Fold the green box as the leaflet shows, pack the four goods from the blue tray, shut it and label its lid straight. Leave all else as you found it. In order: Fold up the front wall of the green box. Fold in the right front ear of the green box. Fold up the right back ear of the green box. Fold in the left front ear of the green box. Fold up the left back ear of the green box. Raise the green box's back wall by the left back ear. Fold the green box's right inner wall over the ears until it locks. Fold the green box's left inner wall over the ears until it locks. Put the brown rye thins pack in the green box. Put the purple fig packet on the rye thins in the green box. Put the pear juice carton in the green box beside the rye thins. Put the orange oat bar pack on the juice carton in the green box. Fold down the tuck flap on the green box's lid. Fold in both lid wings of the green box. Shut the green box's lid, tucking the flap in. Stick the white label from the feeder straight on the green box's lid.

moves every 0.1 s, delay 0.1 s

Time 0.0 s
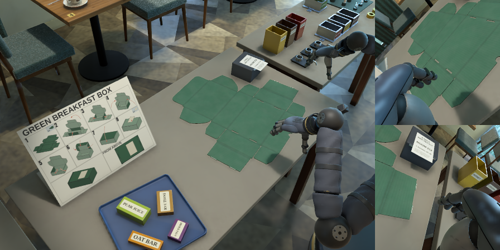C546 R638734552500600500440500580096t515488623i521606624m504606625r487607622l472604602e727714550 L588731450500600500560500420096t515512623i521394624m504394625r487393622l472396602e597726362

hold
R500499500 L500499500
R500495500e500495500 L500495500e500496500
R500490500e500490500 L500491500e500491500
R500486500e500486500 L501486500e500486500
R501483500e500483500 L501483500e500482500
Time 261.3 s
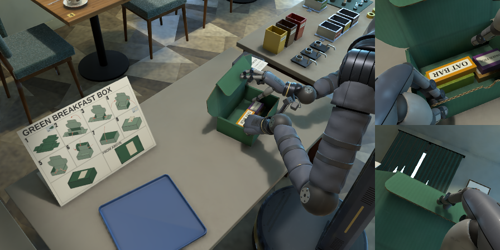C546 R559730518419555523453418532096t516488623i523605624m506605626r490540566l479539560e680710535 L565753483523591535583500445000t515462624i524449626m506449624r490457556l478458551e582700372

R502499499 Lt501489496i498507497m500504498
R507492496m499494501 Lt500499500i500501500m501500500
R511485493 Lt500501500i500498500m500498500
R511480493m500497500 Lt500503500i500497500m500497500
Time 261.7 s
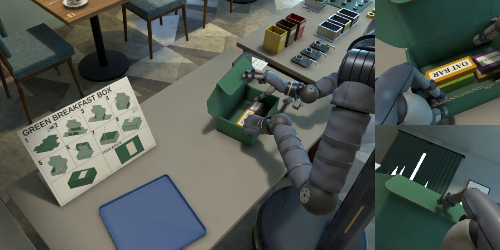C546 R561727517420555523453418532096t516488623i523605624m506603626r490540566l479539560e682710534 L565753483523591535583500445000t515463624i525449626m507448625r490457556l478458551e582700372

R512478496t499513502i500493501m500494499 Lt500504500i500495500m500496500
R517478500t499518502i500488501m501503499 Lt500507500i500490499m500492500r500501502l500501501
R523479505499500499500i501487500 L500499500t500514500i501479499m500484501r500502505l500501504
R529483511496500496500t500511500i501489500 L500495499t500521500i500473498m500478501r500503506l500501503
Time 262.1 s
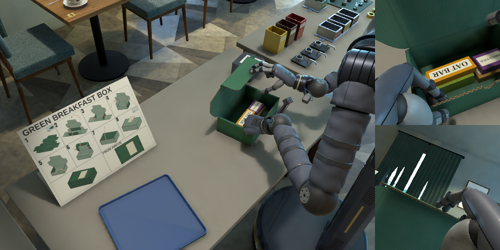C546 R567718515420556522452418532082t515502625i523596626m506601626r490540566l479539560e688709534 L565753483523591535583500445011t515469624i524444626m507441624r490458556l478459551e582700372

R528488517492500494500t500511500i500489500e526482521 L498487498t500515500i499480499r500501508l501501505
R522495521488500491500t500506500i500489500m500501500e520481525 L495477495t500508500m500490500r500500504l500500503
R516499522485499489500t500504500i500496500e514481526 L489470493t500492500i500508500m500506500r500500502l500500503
R513501521485499488500t500498500e510479528 L482468491501499499500m500509500r500500502l500500502
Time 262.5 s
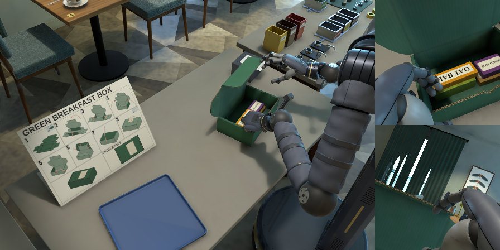C546 R578714523427567513444429543066t515512625i524582625m507605625r490540566l479539560e698702542 L564746481523591535583500445050t515485625i523421625m507422625r490460564l478460557e580698370

R512501521485499488500t500504500i500499500m500496501r500500499l500500499 L475470489502498498500
R512502523485499488500t500506500m499495501r500500498l500501498 L470471488503497498500
R511502525485499488500t500506499r500500497 L467472488503497499500l500500501e474472486
R510500527485500488500t501506499i500497500m500496500r500500497l501501498 L467472489503497499500
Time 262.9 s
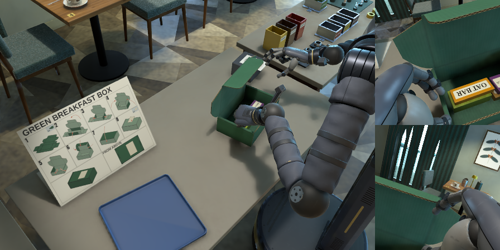C546 R584715531439579496432451555060t515516625i524581625m506601626r490540565l478539558e702691555 L553733477524589539585500447031t515476625i524430625m507431625r490460566l478460558e572689365

R507499529485500488500t500497500i500499500m500500499r500500502l501499502 L466473489503497498500
R505498531485499488500i500499500m500492499 L467473489503497498500l501501501
R502498535485499488500t500502500i500495500m500490499 L466474490502498498500
R499497538485499488500t500507500m500488500 L464476495502498499500
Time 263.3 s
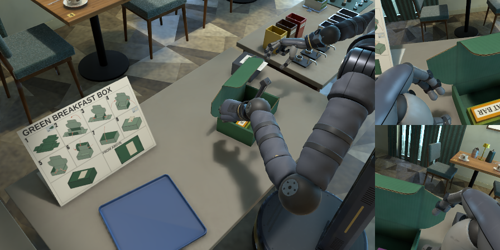C546 R588715544454586477425477562057t515515624i524579625m506596625r490540566l479539560e702676570 L538721472525587543587500451031t515476625i524430625m507431625r490460566l479461559e562676360

R489497540486500490500t500508500i500495500m500488500 L462481504502498499500
R475497539489500492500t500502500i500495500m500488500 L463489515
R466498533493499495500t500502500i500495500m500488500 L466495522501499500500
R464499524t500502500m500488500e468510507 L470499522
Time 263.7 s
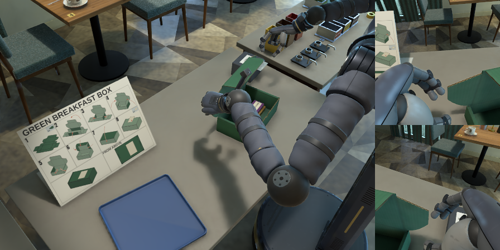C546 R581714560465585461423498564039t515522624i524572626m506580625r490540566l479539560e697664579 L522714476525585546588500453031t515476625i524430625m507431625r490460566l479461560e554671362

R472500515499500499500t500503499i500497499m500499499l500501499 L480500516
R486500506t501511498i499494499m500498499r500500497l500500498 L491499507500500500500
Rt500499500i500499500m500499500r499500500l500501500 L499500501
Rt500505499i500497500m500494500r500500499l500500499
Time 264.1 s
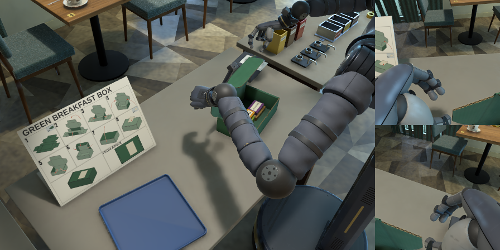C546 R571714566467585459423501564030t515527624i524568625m506575625r490540566l479539559e686668582 L515714481525585546588499453031t515476625i524430625m507431625r490460566l479461560e550677370

Rt499495501i500503501m500499501r500500501l500500501
R500500500m500497501r500500501 L500500500
Rt500499501i500498500m500498500 Lt500496500i500502500m500504500
R499504496499501501500t500503501i500494500m500495500 L503504503502500499500t500494500i500504500m500505500
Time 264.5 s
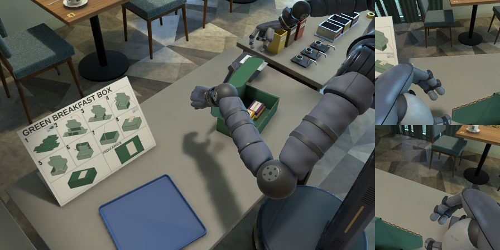C546 R571714566467585460423500564029t515525624i523569626m506571626r490540566l479539560e686668581 L515714481525585546588500453031t515476625i524430625m507431625r490460566l479461560e550677370

R498508491497503503500t500504500m500494500 L507508507503500499500m500505500
R497510488497503504500t500505500 L509510508504500498500t500496500i500504500m500504500
R497509488497503503500t500503499i500498499m500499499 L508510509504499498500t500495500i500504500m500505500
R496509490497502502500t501513497i499493498m500495498r500500498l500500498 L506510508503499498500t500495500i500504500m500506500
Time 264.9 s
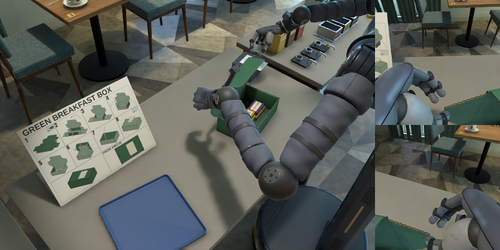C546 R570717562462582458425500566018t515530624i523562626m506564626r490540566l479539560e687671580 L518717484527582550588500453019t515470625i524435625m507437626r490460566l479461560e552679371

R495509491497501502500t500504500i500495500m500495500r501500500l501500500 L506508508503500499500t500495500i500504500m500506500
R495508493497500502500m500497501r500500501 L506508508503500499500t500495500i500504500m500506500
R495507493498500502500t499499502i501498501m500497501r500500501l500500501 L505508507503500499500t500495500i500504500m500506500
R497506495499500502500t500502500i500496500m500495500 L503505505502500499500t500495500i499504500m500506500
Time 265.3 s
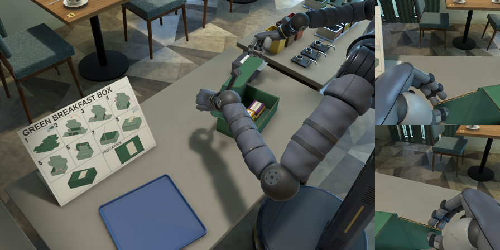C546 R568720558459579455426501567009t515535624i523557625m506560625r490540566l479539559e686676577 L520721488528579554589500454007t515464625i524440625m507445626r490460566l479461560e554684373

R498503497t500504500i500495500 L502502502t500498499i499505500m500502499
R499501499t500505500i500495500m500495500 L501501501t500500499i500505500
Rt500504500i500496500m500495500 Li500505500
R501501499499503500500t500499500i500499500m500497500 L503501500501496500500i500505500
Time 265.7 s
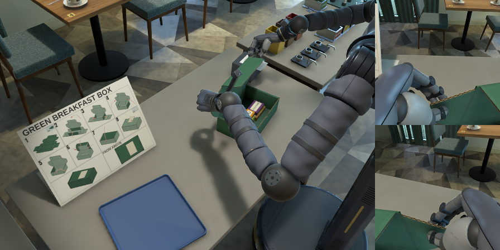C546 R567721557458578454426500567001t515538625i524553626m506555626r490540566l478539560e685677576 L521721489528579555589500454002t515463624i524446625m507446625r490460566l479461560e555685374

R502501497499508500500t501513495i498493497m500495497r500500499l501500499 L505500499501490499500t501488496i499504498m499506497r500500499l500500499
R504501494499513501500t503526488i497488494m499490493r500500497l501500497 L507500499501485499500t503476490i498508495m499511494r500500497l500500497
R505500493499516501500t505534482i496484492m499486491 L509500498501482500500t505467484i497512493m498516491
R505500492499518502500t505532484r500500497l501500497 L510500498502481500500t505469485r500500497l501500497
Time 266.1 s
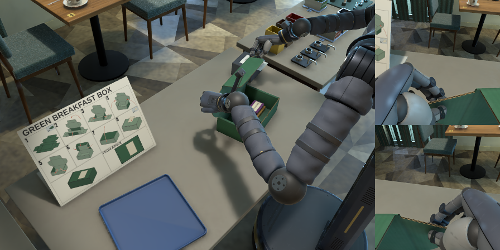C546 R568722556452578460436500577000t514540624i524551625m506554625r490540564l479539558e686682573 L523722488520578560595500468000t514460623i524449624m507447625r490460564l479461558e560690375

R505500492499519502500m499485491r500500497l501500497e502525476 L510500499503481500500r500500497l501499498
R506501490499519502500t507530485r500500497e501525474 L512500499503481499500t505471485m497517490l501499498
R506501488498519503500m499484491r500500497l500500498e500526471 L514500500504481499500t506471485r500500497l500500498
R506502487498518503500r500500497l500500498 L515500501504481500500m497518490l500500498e540523520
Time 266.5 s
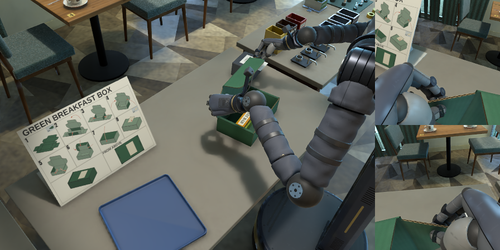C546 R570721553440576474459499591000t512541623i519552625m503555625r490540561l480539555e688692563 L526722487503576565600500496000t514459623i525449624m507446625r490460561l479460555e575701379

R505502485498518503500 L516500502504481500500r500499497l500500498e541521523
R503501482499518504500 L518500505505482500500e544518526
R502501478499517505500t507529485i500482492r499501498l500501499 L520501507506482501500t506472486i495513494r500499498l500499498e546515527
R499502476499516506500 L522501510506483502500e545512529
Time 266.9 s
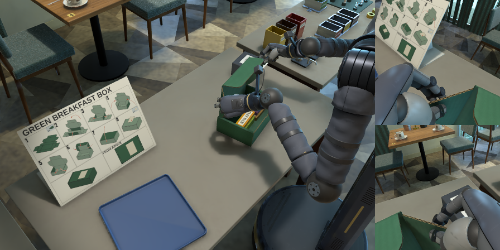C546 R572722548431572490485499599000t514541623i520553626m508554624r491540558l479539553e687702549 L532722487484572568597500523000t515459623i525447625m507447624r490459558l479460553e593710388

R496502476499516506500 L521501513506484502500i495515493m498515492r500499498e536508527
R493502477499515506500i499480490r500501499l500501499 L518501515506485502500e523505525
R490502479500513505500 L514501516505486502500e512504523
R491501485500507503500 L510501513504492501500t503470485i498518492m499513493r499498499l500499499e505503516
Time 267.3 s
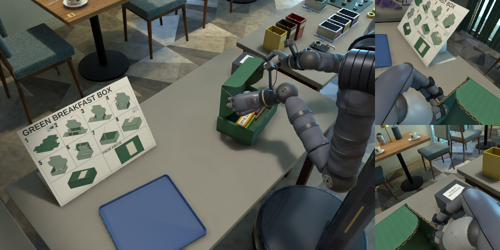C546 R572722541425566507510500600000t517540624i522554626m508553624r490541557l478541552e682711532 L538722491464566566588501547000t517460624i522445625m506448624r490458556l478459551e608713398

R493500490499501502500t501531484i497481491r500502499l500501499
hold
Lt498471486i495518492
R496499494
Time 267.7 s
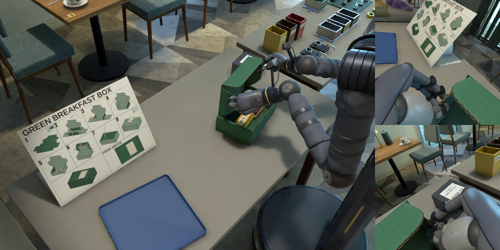C546 R571722539425565513516499599000t519541624i524556626m509554624r490543556l478542551e678713526 L539722492459565565585501553000t520460624i526444626m507448624r490457555l478458550e609714402

R497500493t498530485i495481492 L505500506
R501504490500496504500 L509504503503503502500e496498488
R507509487501497507500i495479491 L515509499506503504500t496471485e494495477
R511513485501498507500i497477490 L519512496506502504500e500494475
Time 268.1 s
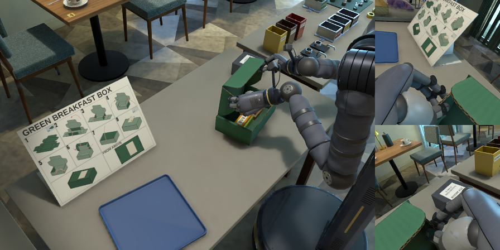C546 R572723539423563514517499599000t518541624i521556626m508554624r490543556l478542551e680713525 L540724492457563565584501554000t520459624i528444626m507448625r490457555l478458550e609714401

R512514484500499506500i497480492 L520513495505502503500e507495481
R510515484500499505500t497530485i493482493m496486493 L518515496504501502500e511496486
R509517486500500503500 L517517497502500501500e511496490
R509519487500500502500t497530484i494480491m496486492 L516519497501500500500t496472485i491519491
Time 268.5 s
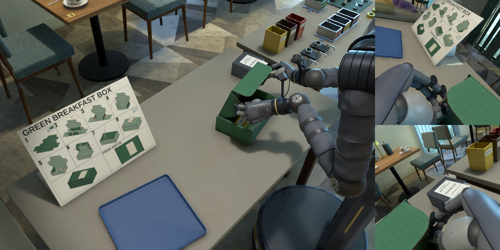C546 R577727535419556518520498598000t519540624i526556627m509553624r490543556l478542551e687712522 L546727488453556568583502556000t520459624i529444626m507448625r490457555l478458550e612712393

R508520489500500501500 L514520498501500500500
R508522491499501501500t499530485i497478490 L512521498501499501500t497471485i493520490m498513493
R508522494499502501500i501475488m502491495 L508519497501498501500i498518492
R508520498499501500500i499476489m503493497 L504518493501499500500
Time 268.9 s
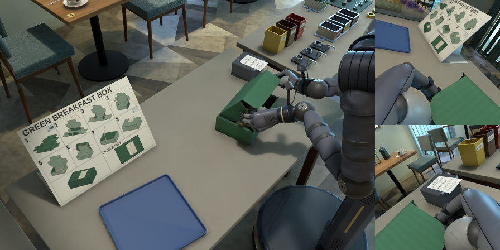C546 R582735531418552522524497597000t516540624i522555626m502550623r490543556l478542551e691711518 L551736485448553567580503560000t518460624i521446624m509448625r490457555l478458550e617710391

R507516502499500500500t498531484i496481491m503495498 L500516491t496470485m496512493
R504511503t497531484i495482492m501493496 L499510495500501499500
R501507503 Lt495469484i492514493m497510494
hold
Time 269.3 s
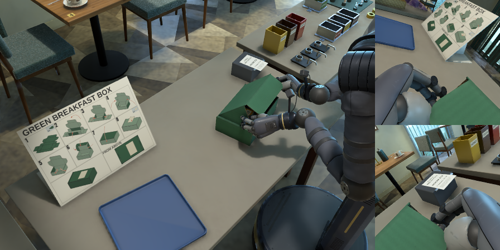C546 R584739531417550523525498597000t518539624i523553626m506551624r490543556l478542551e693711518 L552740483447551568579502561000t519461624i528448624m506450624r490457555l478458550e618709389

Rt496532484i495485493m499492496
R499500501500500500500 L498505499498500499500t495469484m501511494
hold
R499501501t495532483m500494496 L499505498
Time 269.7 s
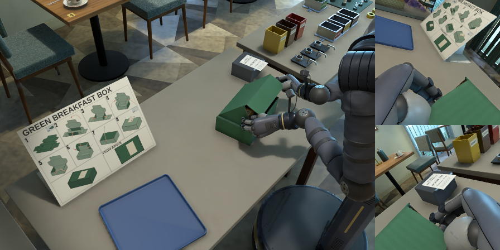C546 R584739532416550523526498597000t518539624i526553626m505550624r490543556l478542551e694711518 L552739483447550568580502560000t518461624i520448624m502451624r490457555l478458550e617709389

Lt495469484m503512493
R499500500500500500500
Lt494469484
Lt493469483m500510494
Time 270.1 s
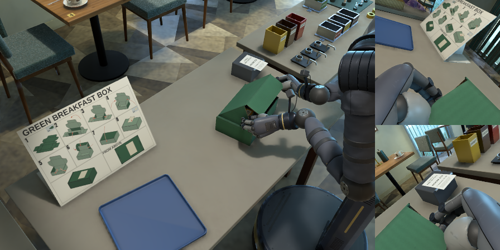C546 R584739531416549523526498597000t517539624i526553626m505550623r490543556l478542551e694711518 L552739483447551568580503560000t518461624i520448624m505450624r490457555l478458550e617709389

Rt495532483m501494497
hold
R500502501500500498500t496517493i497492497m500497499 Lt491474487i501510496m503510494
R501504502500500497500t500501500i500500501m499499500 Lt491478490i502508497m503508496
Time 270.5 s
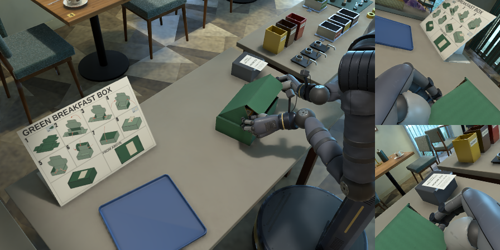C546 R584739532416549523526498597000t517539624i526553626m506551624r490543556l478542551e694711518 L552739483447550568580503560000t517461624i519448624m502451623r490457555l478458550e617709389

R502505502500499496500t500499500i500502500m499501500 Lt492481492i502506498m503506497
Rt499498500i500503500m499503500 Lt492483493i501505498m502504498
Rt498498499i501507500m499505500 Lt493484494i500503499m501502499
Rt497495499i500507498m499508501r500499502l500499501 Lt493485494m501501500
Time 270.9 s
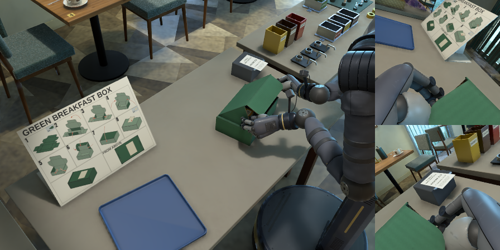C546 R585740532418552522525498597003t519534625i525553626m505552624r490543556l478542551e694710518 L552740483447551568580502560000t517462624i524448624m505450624r490457555l478458550e617709389

Rt496495499i500513500m501507501r500497503l501498505 Lt493486494m501500500
Rt496496499m501506501r500498506l500499504 Lt493487495i499503499
Rt498500500i499504500r500499504l501498504
Ri499499499l501499504 Lt494488495i499502499
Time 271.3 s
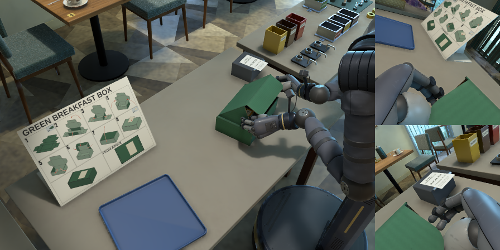C546 R585741532418552523525497597018t515530624i525565626m506561625r490540560l478540555e694710518 L552740483447551568580502560000t517462624i523447624m507449624r490457555l478458550e617709389

Rm501501500r500500502l501499504
Rr500500502 Lm499500500
R502501499r500500502
R505502497r500500502l500500501
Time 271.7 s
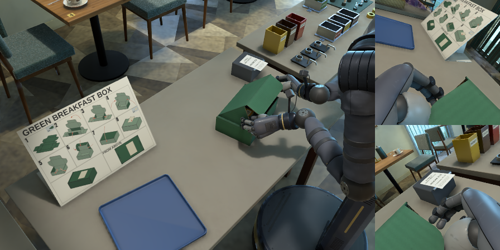C546 R585741532418552522525498597016t515531624i524563625m506562625r490540563l479539558e694710518 L552740483448551568580502560000t517462624i523447624m506449624r490457555l478458550e617709389

R511502495r500500502
R518503493500499499500r500500502
R522501499499496497500t500491500i500509500m500509501
R523496510498490493500
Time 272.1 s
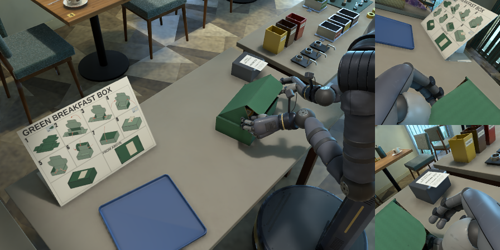C546 R590742530418553522524497597017t515531624i524563625m507562625r490540565l479539559e698709518 L552740483448551568580502560000t517462624i523447624m506449624r490457555l478458550e617709389

R520492519497486491500e527477543
R515489520498485491500m500503500e521474548
R508486516500484492500t500495500i500505500m500506500
R500484512503484493500t500487500i500513500m500514500
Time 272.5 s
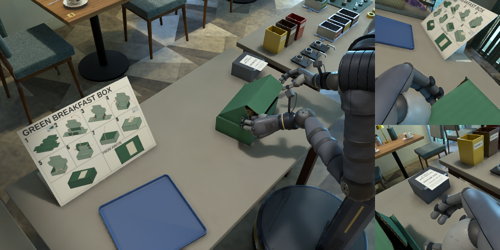C546 R599738536423564504504499600034t515522624i524572625m507571626r490540566l479539559e709700533 L552740483448551568580502560000t517462624i523447624m506449624r490457555l478458550e617709389

R495483509504483494500t500486500i500514500m500514500
R493482508505483495500
R492482507505483495500
R491483507505483495500
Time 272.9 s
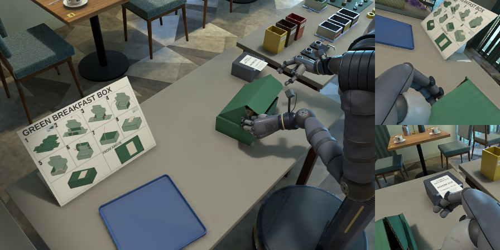C546 R598731540430570489478493597062t514508624i524586625m507586626r490540566l479539559e711690549 L552740483448551568580502560000t517462624i523447624m506449624r490457555l478458550e617709389

R490483505505483495500
R489483503505483495500
R488484500504483495500
R487484497504484495500e485484524
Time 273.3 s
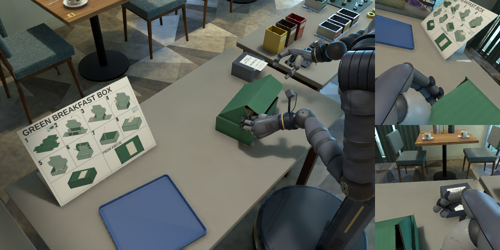C546 R594724541440577478454489588064t515507624i524586625m507586626r490540566l479539559e708682562 L552740483448551568580502560000t517462624i523447624m506449624r490457555l478458550e617709389

R485485494505484495500e482488521
R484485491505483495500
R483486488505483495500
R482488486505483495500
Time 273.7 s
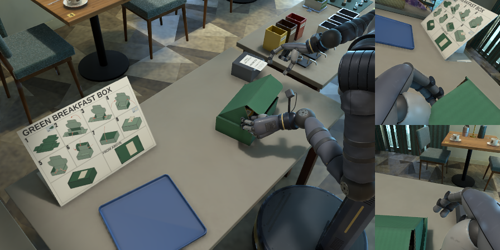C546 R588718538452583470433488573064t515507624i524586625m507586626r490540566l479539559e700676571 L552740483448551568580502560000t517462624i523447624m506449624r490457555l478458550e617709389

R482490484504483495500
R482493482504483495500
R482497479505483495500
R482500477505483496500
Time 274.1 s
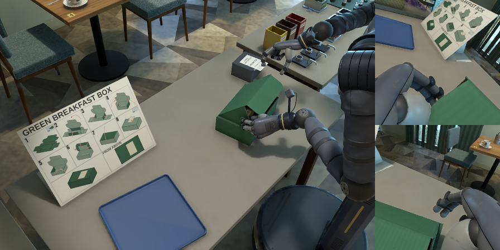C546 R581714530467588466416489553064t515507624i524586625m507586626r490540566l479539559e689677575 L552740483448551568580502560000t517462624i523447624m506449624r490457555l478458550e617709389

R483503476505483495500
R483504475505483495500
R484504476504484495500e463503502
R485504477504485496500e465501501
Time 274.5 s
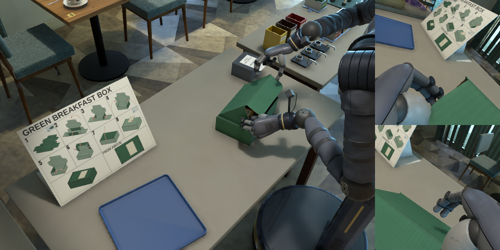C546 R575716520482592466405493529064t515507624i524586625m507586626r490540566l479539559e674680576 L552740483448551568580502560000t517462624i523447624m506449624r490457555l478458550e617709389

R489503483503489497500
hold
hold
R500500500500500500500
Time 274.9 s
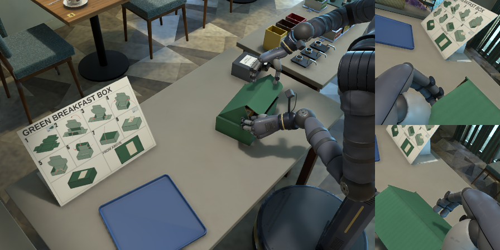C546 R571717514490594467401495517064t515507624i524586625m507586626r490540566l479539559e663681576 L552740483448551568580502560000t517462624i523447624m506449624r490457555l478458550e617709389

hold
L499500500500500500500
hold
hold
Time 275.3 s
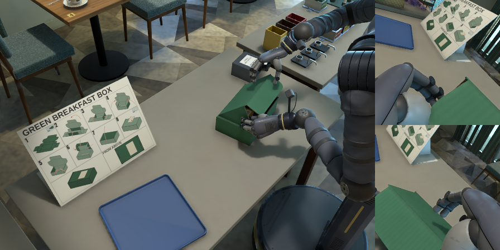C546 R571717514490594468401495516064t515507624i524586625m507586626r490540566l479539559e663681576 L552740483448551568580502560000t517462624i523447624m506449624r490457555l478458550e617709388

hold
L500500500500500500500
hold
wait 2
R501507500500501499500t500499500m500501500 L500502499499499500500t496492498i500502500
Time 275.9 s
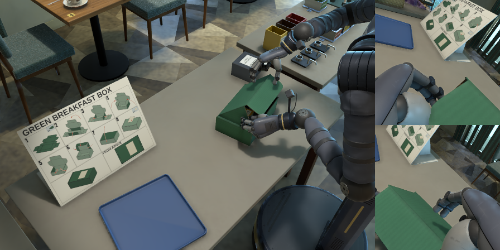C546 R571717514490594467401495516064t515507624i524586625m507586626r490540566l479539559e663681576 L552740483448551569580501560000t516462624i523447624m506449624r490457555l478458550e617709388

R501515499499501498500 L499504498498499500500t499498499i500501500
R501519498499501498500 Lt500501500i500499500m500499500
R501517499500501498500 L499503498t499502500i500497500m500497500
R501510499 Lt499503500i500496500m500496500
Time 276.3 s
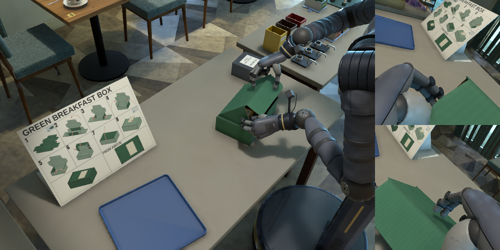C546 R572722514492594467402498518065t514507624i524586625m507587626r490540566l479539559e664683575 L552740482447551568580502560001t518464625i523447625m506449624r490457555l478458550e617709389

L501501497499500500500t499503499i500495500m500494500
R500501500 L507502493t498504499i500495500m500492500r500501502l500501501
Rt501500500 L512503488499501499500m500494501r500502506l501502505
L509501480497505497500t498512500i501489501m500488501r500501504l500502504
